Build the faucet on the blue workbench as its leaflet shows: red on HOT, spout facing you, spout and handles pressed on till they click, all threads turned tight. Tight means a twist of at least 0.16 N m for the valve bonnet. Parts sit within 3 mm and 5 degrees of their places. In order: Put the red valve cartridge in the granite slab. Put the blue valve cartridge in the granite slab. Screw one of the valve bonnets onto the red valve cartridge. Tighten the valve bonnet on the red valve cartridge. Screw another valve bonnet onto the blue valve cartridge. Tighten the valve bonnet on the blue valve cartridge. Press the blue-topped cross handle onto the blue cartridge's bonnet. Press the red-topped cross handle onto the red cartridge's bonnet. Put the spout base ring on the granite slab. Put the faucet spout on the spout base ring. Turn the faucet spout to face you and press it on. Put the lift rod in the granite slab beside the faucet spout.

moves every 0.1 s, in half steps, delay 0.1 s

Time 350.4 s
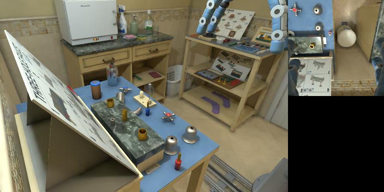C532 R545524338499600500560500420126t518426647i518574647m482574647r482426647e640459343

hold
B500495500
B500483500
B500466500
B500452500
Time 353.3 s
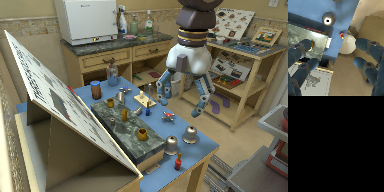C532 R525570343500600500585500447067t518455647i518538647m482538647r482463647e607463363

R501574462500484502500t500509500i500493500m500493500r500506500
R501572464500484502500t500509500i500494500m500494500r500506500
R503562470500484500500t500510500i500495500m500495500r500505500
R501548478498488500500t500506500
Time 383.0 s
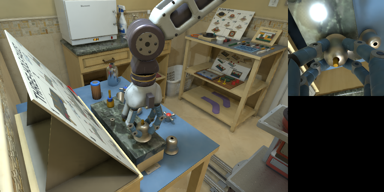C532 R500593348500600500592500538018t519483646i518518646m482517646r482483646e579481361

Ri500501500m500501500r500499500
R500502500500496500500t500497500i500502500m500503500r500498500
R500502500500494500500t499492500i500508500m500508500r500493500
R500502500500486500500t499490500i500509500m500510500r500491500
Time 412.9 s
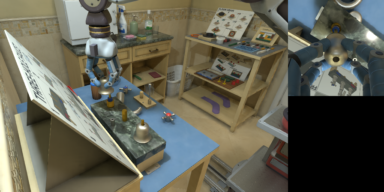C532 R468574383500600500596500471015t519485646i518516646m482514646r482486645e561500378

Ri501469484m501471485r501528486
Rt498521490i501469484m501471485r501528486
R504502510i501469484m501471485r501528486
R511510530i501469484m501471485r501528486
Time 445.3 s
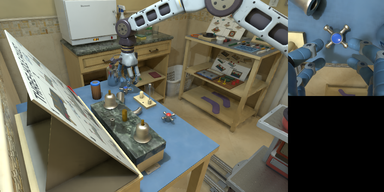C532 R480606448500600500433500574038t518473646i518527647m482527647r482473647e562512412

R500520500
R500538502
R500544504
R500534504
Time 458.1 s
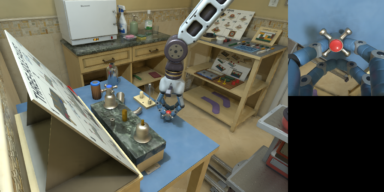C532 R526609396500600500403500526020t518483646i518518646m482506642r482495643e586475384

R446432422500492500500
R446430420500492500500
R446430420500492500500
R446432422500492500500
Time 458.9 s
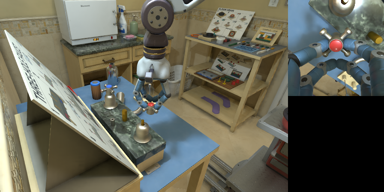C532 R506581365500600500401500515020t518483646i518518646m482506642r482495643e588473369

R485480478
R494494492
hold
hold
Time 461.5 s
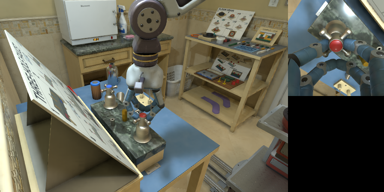C532 R501583352500600500401500513018t518483646i518518646m482505642r482495642e584477364

R500538502
R500538502
Ri500453469
hold
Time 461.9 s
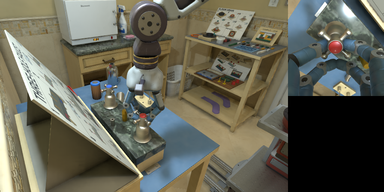C532 R501584352499600499401499513018t518483645i518517645m482505642r482495642e583477364

hold
R502520500
R502508500
R502498502
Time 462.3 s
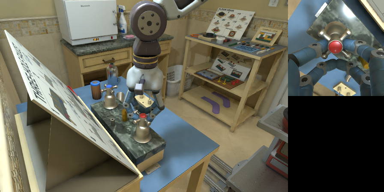C532 R501584352499600498401500513018t518483645i518517645m482505642r482495642e584477364

R500492502
R500490502
hold
hold
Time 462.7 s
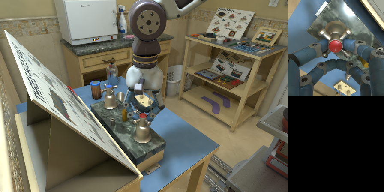C532 R501583352500600500401500513018t518483646i518517646m482505642r482495642e584477364

Rt500527486i500456472m500474483r500526482
Rt500512497i500475491m500489497r500512496
Rt500482506i500514506m500525510r500475510
R502494502t500454504i500548504m500556508r500444508
Rt500454501i500547502m500562503r500438503
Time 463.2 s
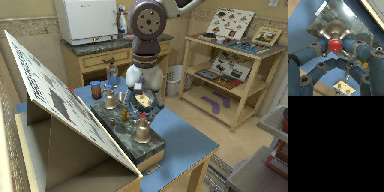C532 R501583352500600500401500513023t519479648i518518648m482508645r482492646e584477364

Rt500468495i500537495m500543495r500463497
Rt500484495i500520494m500522494r500478494
hold
hold
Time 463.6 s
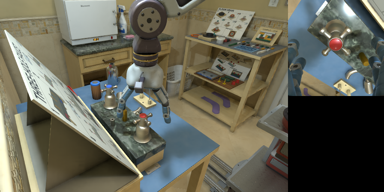C532 R501582353500600500401500513122t519430648i518568648m482570648r482434649e584477364

Rt500497499
hold
R500486498t500507500i500496500m500497500r500503500
R500458498t500512500i500493500m500493500r500506500
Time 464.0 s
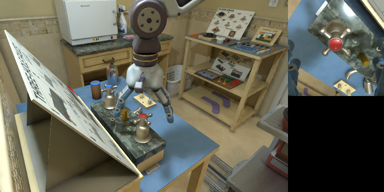C532 R501582353500600500401500513126t519424646i518573646m482574647r482427647e584477364

R500428500500488502500t500512500i500490500m500491500r500509500
R500408500500466502500t500509500i500490500m500490500r500510500
R500396500498448502500t500507500i500490500m500490499r500510499
R498392500498442504500t500505500i500490500m500490500r500510500
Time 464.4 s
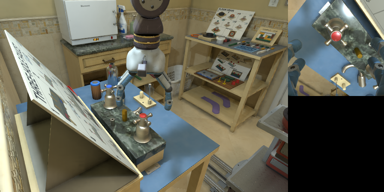C532 R501570353499600500400499503107t519439647i518562647m482563647r482437647e589473365

R500398516498436504500t500505500i500489500m500490500r500510500
R501412540498430504500t500505500i500489500m500489500r500510500
R502438570498428504500t500506500i500495500m500490500r500510500
R505470592500432504500t500507500i500495500m500496500r500504500
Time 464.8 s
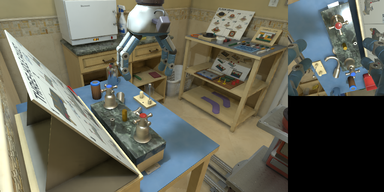C532 R501549356496600498409496458087t519446647i518549647m482550647r482449647e596469367

R505498602500434506500t500508500m500497500r500503500
R505520600502432506500i500485499m500485499r500514499
R504548580502432508500t500497500i500499500m500499500r500501500
R501580548502432508500t500499500i500502500m500502500r500498500
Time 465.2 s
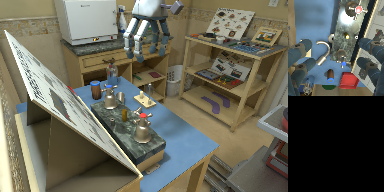C532 R502546376493600495440492421071t519455647i518542647m482542647r482458647e599467375

R501600522502434506500t500502500i500501500m500502500r500499500
R500608506504438506500t500518498i500478496m500479496r500522496
R502606502504440508500t500501500i500502500m500502500r500499500
R502608498504440508500t500497500r500492500
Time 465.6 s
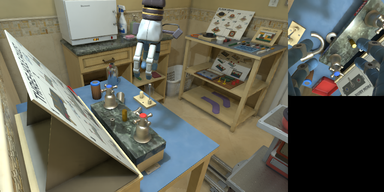C532 R502565382491599493482492402060t519459647i518536646m482536646r482464646e595469378

R502608500504440510500
R502608500504442510500t500498500
R502604500504444508500r500498500
R500600498502444508500
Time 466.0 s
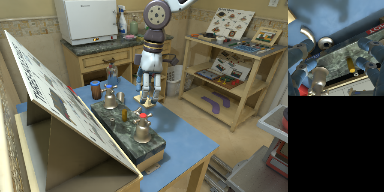C532 R502588382488599492525495403071t519457647i518543647m482543647r482457646e588474379

R500586500502452508500
R500566500502464506500
R502542500502476504500
R502518500
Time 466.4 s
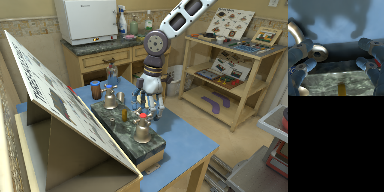C532 R502606382487599490556499417071t519456647i518544647m482544647r482456646e579480381

R500504500
hold
hold
R496522500
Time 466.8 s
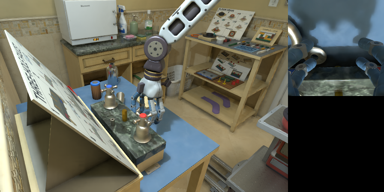C532 R502608382486598490560500420071t519456647i518544647m482544647r482456646e578481381

R492542498
R492548498
R498536498
R502520500
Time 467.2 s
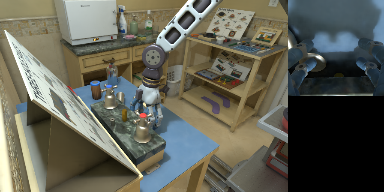C532 R501615382486598489560500420071t519456647i518544647m482544647r482456646e574485381

R506508500
R520506497
R534506495r500500501
R540504493
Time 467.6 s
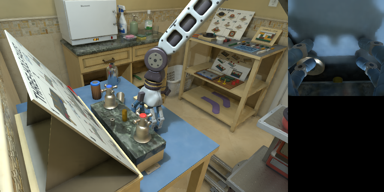C532 R503617382485598490560501420071t519456647i518544647m482544647r482455646e574485381

R538502493
R538500495
R538500495
R538498495
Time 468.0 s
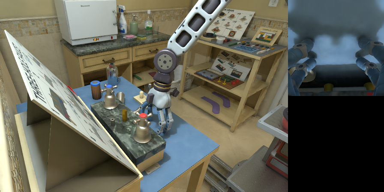C532 R511617380486598490560500420071t519456647i518544647m482544647r482456647e577482381

R538500493
R538500493
R534500495
R522500497
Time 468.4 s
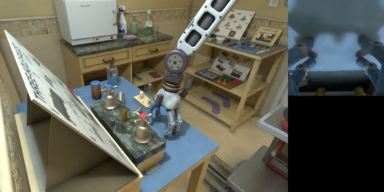C532 R519617379486598490560500420071t519456647i518544647m482544647r482456647e581479380

hold
hold
hold
R490480502502500498500
R478464507504500494500
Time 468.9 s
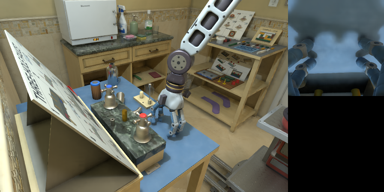C532 R520617379486598490560500420071t519456647i518544647m482544647r482456647e582478380

R450472513508498488500
R431496520514498484500
R429508520514500484500
R446506516512500486500
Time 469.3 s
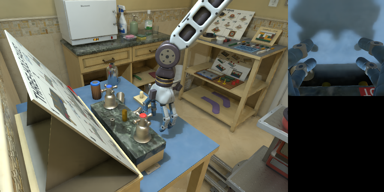C532 R512613382494600495560500420071t519456647i518544647m482544647r482456647e579480379

R470504509
hold
hold
hold
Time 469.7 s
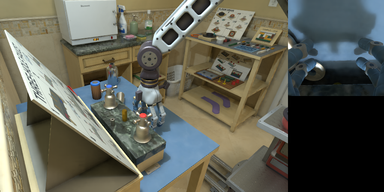C532 R505614384500600500561500420072t519456647i518544647m482544647r482456647e573486379

R500484500494512502500t500498500i500502500m500502500r500498500
R500468500486526504500t500494500i500505500m500506500r500495500
R500450502480540509500t500491500i500509500m500509500r500492500
R502444502476548509500t500490500i500511500m500510500r500490500
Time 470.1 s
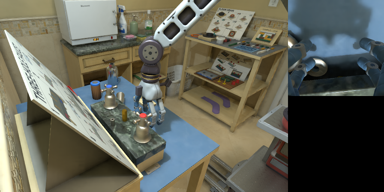C532 R505609384497600494551496414079t519452647i518547647m482547647r482453647e575484380

R502438504472552509500t500491500i500509500m500509500r500491500
R500438504472554511500t500495500i500506500r500494500
R496442502472554511500
R490448502472552509500
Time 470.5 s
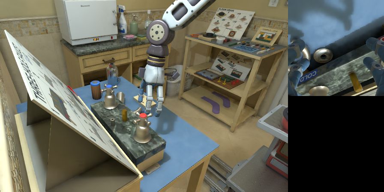C532 R504596384485596479516481403099t519442647i518557647m482557647r482443647e584477384

R476464503468550505500
R464474503466550503500
R454490503464548499500
R450502503460544497500
